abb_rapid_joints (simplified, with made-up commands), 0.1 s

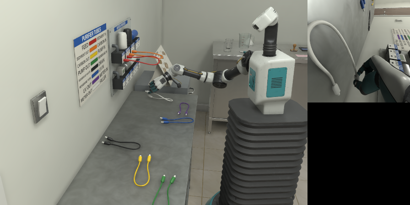R joints 25 48 84 78 -53 -100, 607 -481 884, 74 -27 -61, 34 94 1, 2, tips 15 34 123, 16 58 124, 6 45 63, -10 42 56, -22 41 51. Torso joints 296. Base. Camera 678 1496 1668, -5 -92 -40, -100 5 0
MoveAbsJ [24.6,47.8,83.7,78.0,-52.9,-100.2], v10, fine, tool0;
g_MoveTo 2.1;
Set_thumb [14.7,34.3,122.9];
Set_index [16.3,58.1,123.8];
Set_middle [6.4,44.7,63.0];
Set_ring [-9.7,42.3,56.2];
Set_little [-21.7,41.4,50.8];
Set_torso [295.6];
Set_base [0.0,0.0,0.0];

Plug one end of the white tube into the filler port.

MoveAbsJ [21.6,51.6,92.8,75.5,-55.4,-85.8], v400, fine, tool0;
g_MoveTo 0.0;
Set_thumb [20.0,67.5,106.7];
Set_index [22.7,26.1,105.7];
Set_middle [6.3,44.3,63.4];
Set_ring [-10.6,42.2,56.5];
Set_little [-21.1,40.6,51.4];
